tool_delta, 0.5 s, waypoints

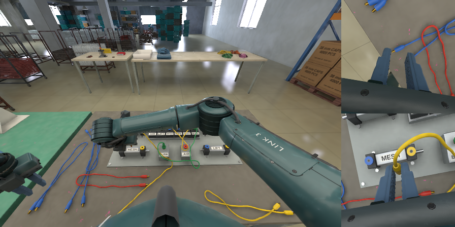R -182 421 314, 0 88 47, 100 -1 2, 11. L -457 434 141, 0 100 -1, 62 1 79, 24. Base. Head -2 39. Camera 586, 0 63 78, 100 0 0

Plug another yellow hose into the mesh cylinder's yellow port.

R493505543520534473489 B500500500 E500500
